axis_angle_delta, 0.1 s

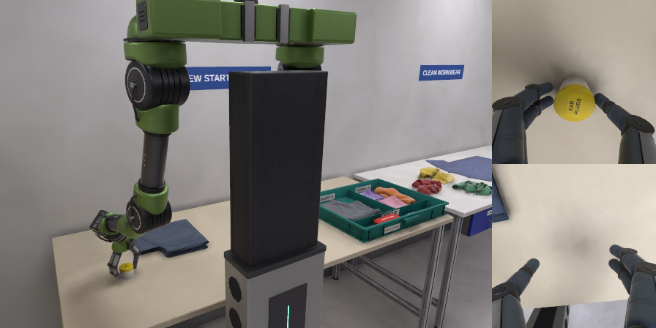R 427 -294 150, 8 2 -100, -11 -99 -3, 105, tips 0 -62 145, 12 60 147, -12 60 147. L 500 257 30, 0 0 -100, 37 -93 0, 60, tips 0 38 146, 12 -39 147, -12 -38 147. Base. Camera -787 509 815, 82 -51 -28, -53 -85 0

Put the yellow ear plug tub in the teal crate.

right position: 0.0 0.0 0.0; gripper: 10.5; index: 0.0 -0.1 0.0; middle: 0.0 -0.1 0.0
left position: 0.0 0.0 0.0; gripper: 5.1; thumb: 0.0 -0.5 0.0; index: 0.0 0.5 0.0; middle: 0.0 0.5 0.0
base: 0.0 0.0 0.0
